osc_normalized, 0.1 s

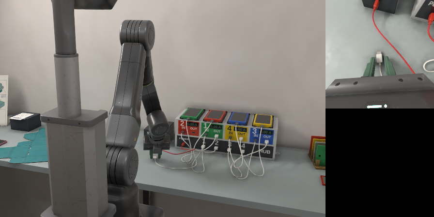R 524 27 22, 50 22 -84, 40 -92 0, 23. Base. Camera -848 -440 641, 92 29 -27, 31 -95 1

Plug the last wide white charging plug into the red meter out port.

[0.004, 0.003, -0.008, 0.000, 0.000, 0.000, 0.57, 0.000, 0.000, 0.000]
